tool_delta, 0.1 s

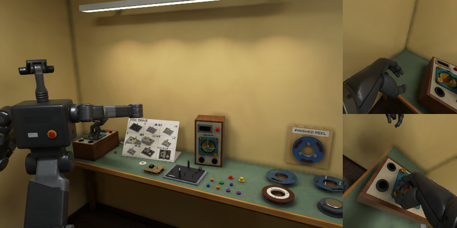R -583 682 1885, 1 100 0, -88 0 47, 14, tips 15 33 124, 24 63 125, 6 61 125, -10 40 59, -21 40 53. L -887 614 1844, 64 71 30, 42 0 -91, 29, tips 15 -25 124, 24 -68 125, 6 -69 126, -10 -40 66, -21 -39 60. Base. Camera 836, -1 26 96, 100 2 0

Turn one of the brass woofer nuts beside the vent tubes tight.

R501500500500500537486t502513496i499492497m500493497r500501499l500500499 L500500500500500500501t500501500m500500500r500500499l500500500 B500500500
